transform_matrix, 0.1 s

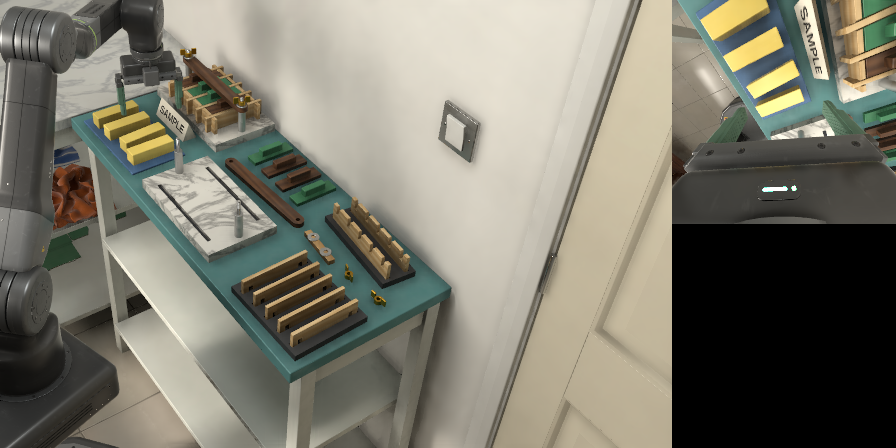R 629 238 123, -1 0 -100, 83 -56 0, 110. Base. Camera -471 -981 1234, 63 40 -66, 59 -80 7
matrix: 0.564 0.825 -0.005 0.629 0.825 -0.564 0.000 0.238 -0.003 -0.005 -1.000 0.123; gripper: 0.110
base: 0.000 0.000 0.000

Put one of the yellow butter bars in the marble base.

matrix: 0.397 0.918 -0.006 0.613 0.918 -0.397 -0.002 0.230 -0.004 -0.005 -1.000 0.090
